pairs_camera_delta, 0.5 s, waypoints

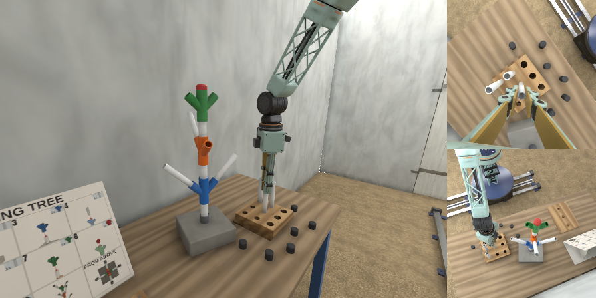R 179 156 852, -1 96 27, 6 27 -96, 20. Camera 534, 1 -96 -27

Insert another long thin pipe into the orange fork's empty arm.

position x=-18 y=-78 z=-51 rotation rx=+5.1 ry=-3.0 rz=+0.8 grip=-19
